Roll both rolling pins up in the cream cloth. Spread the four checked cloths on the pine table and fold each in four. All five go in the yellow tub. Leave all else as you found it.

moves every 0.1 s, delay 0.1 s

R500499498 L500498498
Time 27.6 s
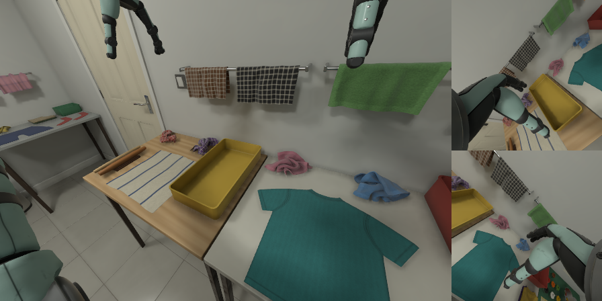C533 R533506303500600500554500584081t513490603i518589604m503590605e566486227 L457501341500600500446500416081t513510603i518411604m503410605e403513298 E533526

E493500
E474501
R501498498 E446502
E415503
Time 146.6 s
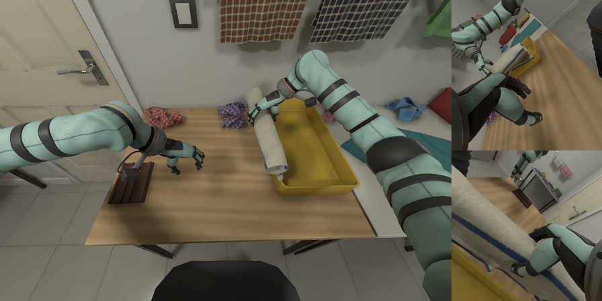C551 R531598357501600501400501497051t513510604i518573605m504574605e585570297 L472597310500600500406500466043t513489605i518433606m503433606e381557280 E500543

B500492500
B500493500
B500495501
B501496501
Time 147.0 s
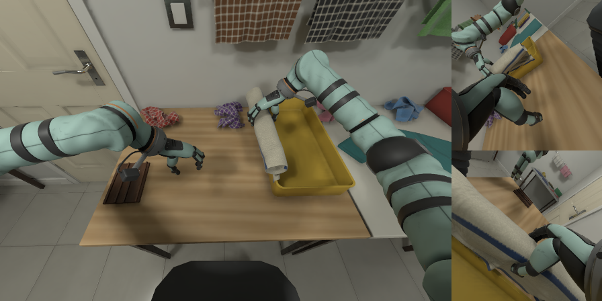C551 R531598357500600500400500497051t513510604i518573605m504574605e585570297 L472597310500600500406500466043t513489605i518433606m503433606e381557280 E500543

hold
hold
B500499499
B500497500
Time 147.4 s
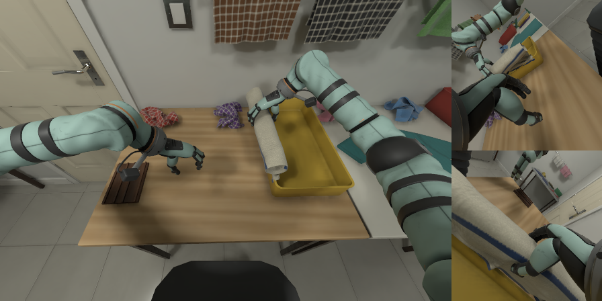C551 R531598357500600500400500497051t513510604i518573605m504574605e585570297 L472597310500600500406500466043t513489605i518433606m503433606e381557279 E500543

B500496500
B500495500
B500494500
B500492500
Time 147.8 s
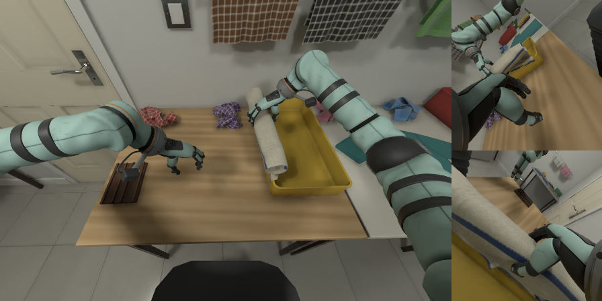C551 R531598357501600501400501497051t513510604i518573605m504574605e585570297 L472597310500600500406500466043t513489605i518433606m503433606e381557280 E500543

B501491500
B501491500
B501490500
B500490500
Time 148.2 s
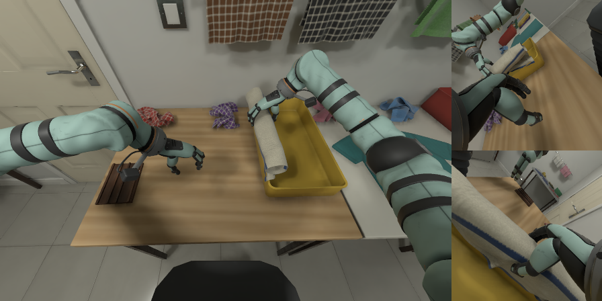C551 R531598357501600500400501497051t513510604i518573605m504574605e585570297 L472597310500600500406500466043t513489605i518433606m503433606e381557280 E500543

B500490501
B501491500
B501491500
B500492500
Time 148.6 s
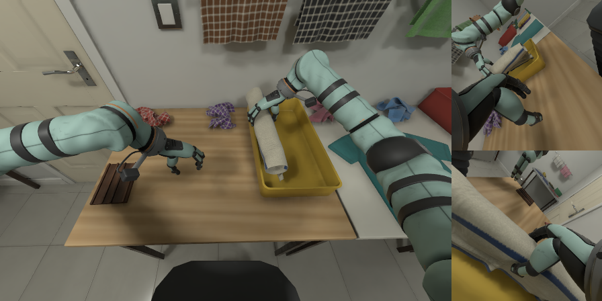C551 R531598357500600501400500497051t513510604i518573605m504574605e585570297 L472597310500600500406500466043t513489605i518433606m503433606e381557280 E500543

B500493500
B501494500
B501496500
B500497500
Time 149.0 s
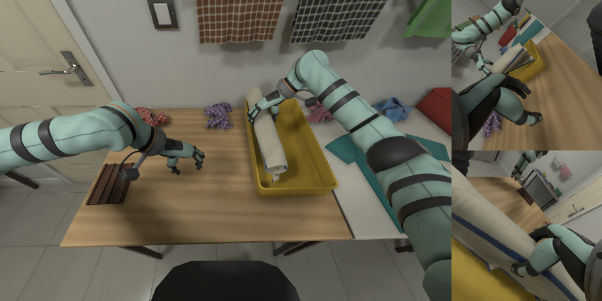C551 R531598357500600501400500497051t513510604i518573605m504574605e585570297 L472597310500600500406500466043t513489605i518433606m503433606e381557280 E500543

hold
B500499500
B500497500
B500495500
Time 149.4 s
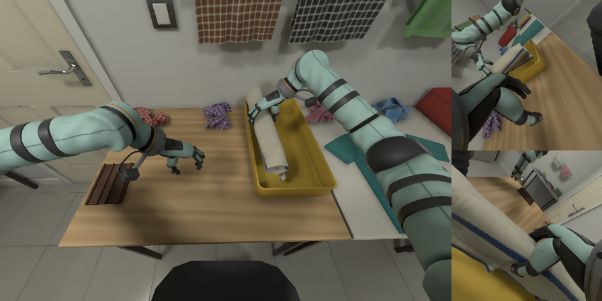C551 R531598357501600501400501497051t513510604i518573605m504574605e585570297 L473597310500600500406500466043t513489605i518433606m503433606e381557280 E500543

B501493500
B501491500
B501491501
B500492501
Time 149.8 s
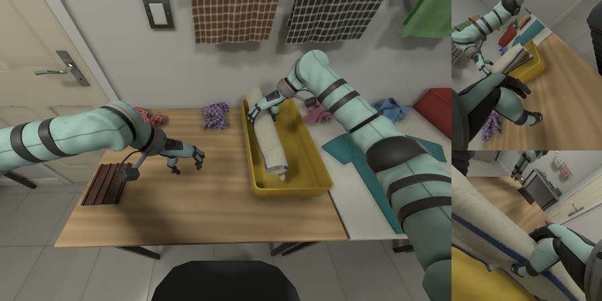C551 R531598357501600500400501497051t513510604i518573605m504574605e585570297 L472597310500600500406500466043t513489605i518433606m503433606e381557280 E500543

B500493500
B500495500
hold
hold
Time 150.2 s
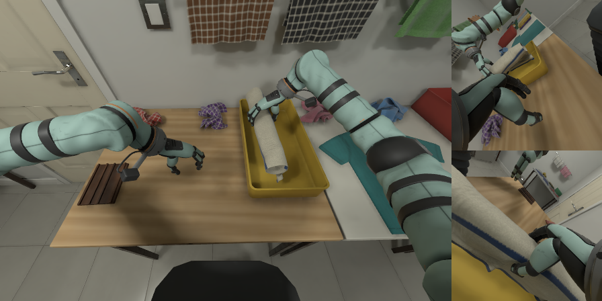C551 R531598357500600501400500497051t513510604i518573605m504574605e585570297 L472597310500600500406500466043t513489605i518433606m503433606e381557280 E500543

hold
hold
hold
hold
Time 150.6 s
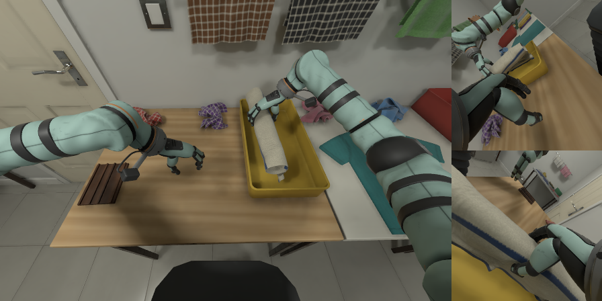C551 R531598357501600500400501497051t513510604i518573605m504574605e586570297 L473597310500600500406500466043t513489605i518433606m503433606e381557280 E500543

hold
hold
hold
hold
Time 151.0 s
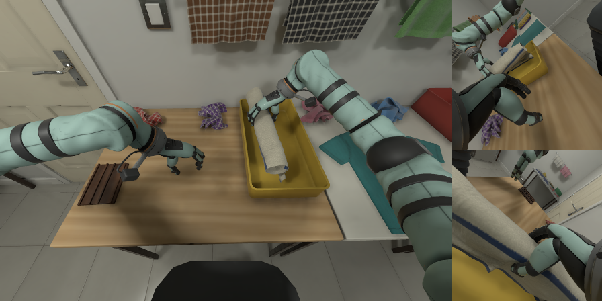C551 R531598357501600501400501497051t513510604i518573605m504574605e585570297 L472597310500600500406500466043t513489605i518433606m503433606e381557280 E500543

hold
hold
hold
hold
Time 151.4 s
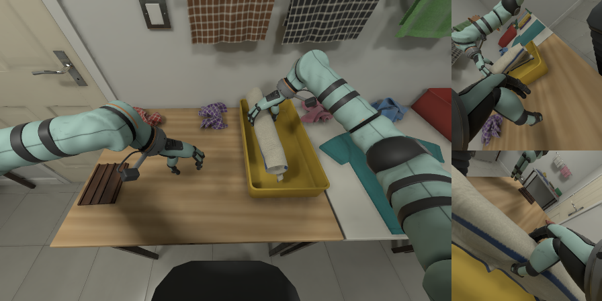C551 R531598357501600500400501497051t513510604i518573605m504574605e585570297 L472597310500600500406500466043t513489605i518433606m503433606e381557280 E500543

hold
hold
R501504500500501500500
R503510502500502500500
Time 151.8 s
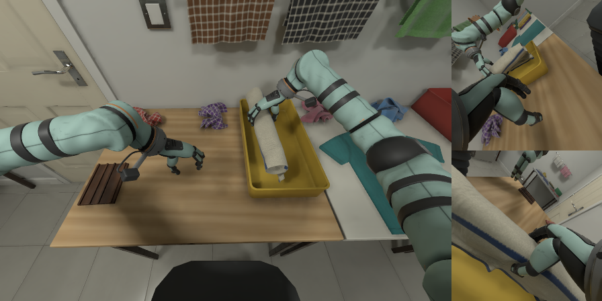C551 R531599357501600501400501498051t513510604i518573605m504574605e585570297 L472597310500600500406500466043t513489605i518433606m503433606e381557280 E500543

R504515504500502500500
R504519505500502500500
R504519504500502500500
R505517502
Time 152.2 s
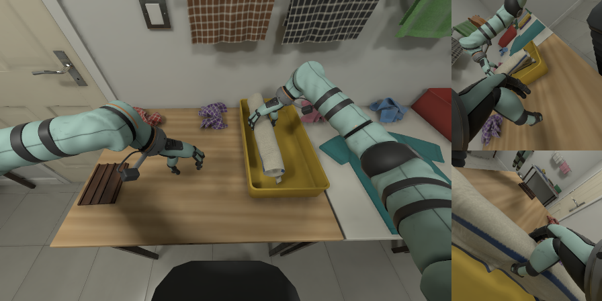C551 R532606359500600500400500500051t513510604i518573605m504574605e584573296 L472597310500600500406500466043t513489605i518433606m503433606e381557280 E500543

R505516501
R505516501
R504514500
R505511500
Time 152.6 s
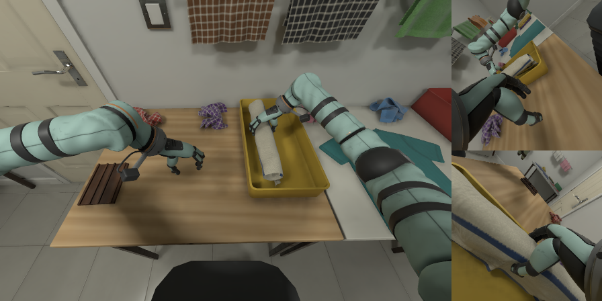C551 R534615361500600500400500501051t513510604i518573605m504574605e583577296 L472597310500600500406500466043t513489605i518433606m503433606e381557280 E500543

R508509499
R509506498
R510505498
R512504499
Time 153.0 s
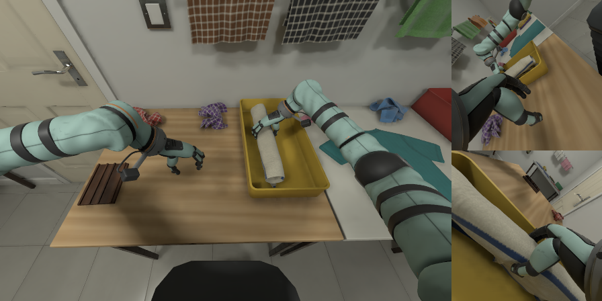C551 R538620361500600500400500501051t513510604i518573605m504574605e583579294 L472597310500600500406500466043t513489605i518433606m503433606e381557280 E500543

R512504499
R511504498
R511503498
R512503499
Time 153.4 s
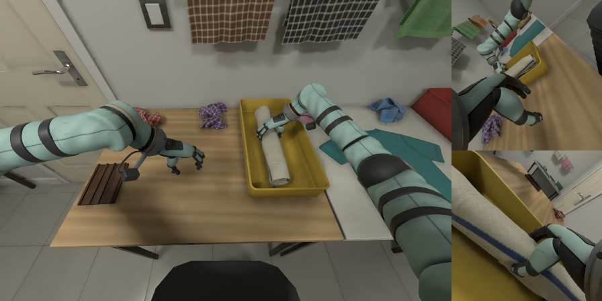C551 R542623361500600500400500501051t513510604i518573605m504574605e585580293 L472597310500600500406500466043t513489605i518433606m503433606e381557280 E500543

R512503499
R512503498
R512503498
R512502498
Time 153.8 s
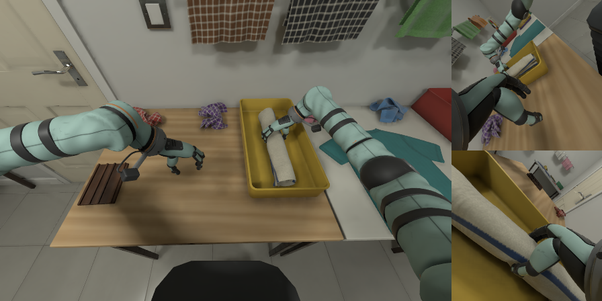C551 R548626361500600500400500501051t513510604i518573605m504574605e586580292 L472597310500600500406500466043t513489605i518433606m503433606e381557280 E500543

R512502499
R511502499
R510501498
R510501498
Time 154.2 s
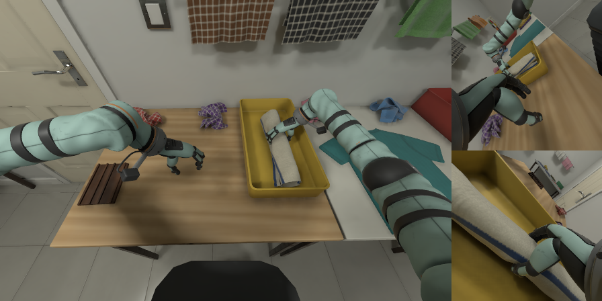C551 R554628361500600500400500501051t513510604i518573605m504574605e587581292 L472597310500600500406500466043t513489605i518433606m503433606e381557280 E500543

R510501498
R510502499
R509502499
R508501498
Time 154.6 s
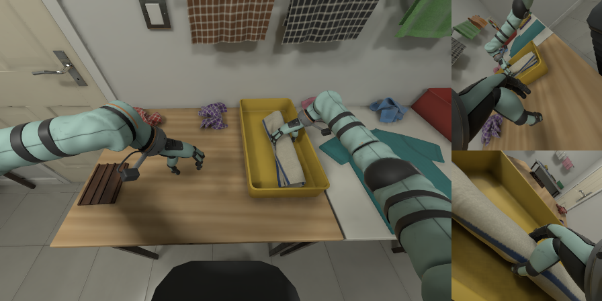C551 R558629361500600500400500501051t513510604i518573605m504574605e588581291 L472597310500600500406500466043t513489605i518433606m503433606e381557280 E500543

R509501498
R508500498
R506500498
R504499498
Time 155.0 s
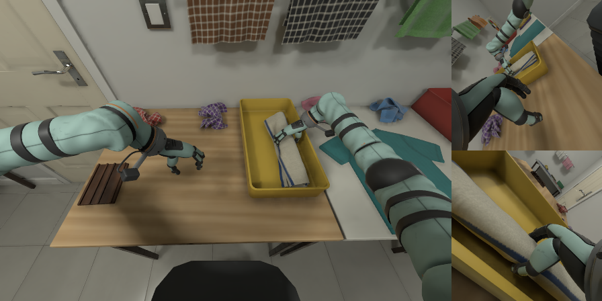C551 R562631361500600500400500501051t513510604i518573605m504574605e589581291 L472597310500600500406500466043t513489605i518433606m503433606e381557280 E500543

R502498499
hold
hold
hold
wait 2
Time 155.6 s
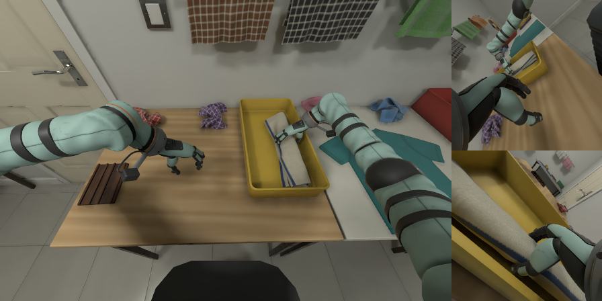C551 R562631361500600500400500501051t513510604i518573605m504574605e589581291 L472597310500600500406500466043t513489605i518433606m503433606e381557280 E500543

R499497498
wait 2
R500497498
R500498498
R500499498
R500499498
R500500498
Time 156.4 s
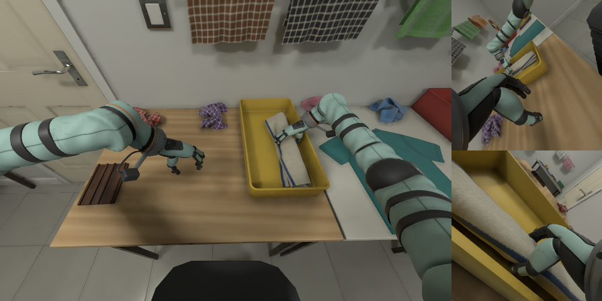C551 R562631361501600500400501501051t513510604i518573605m504574605e589581291 L472597310500600500406500466043t513489605i518433606m503433606e381557280 E500543

R500500498
R500500498
R501500499
R501500499
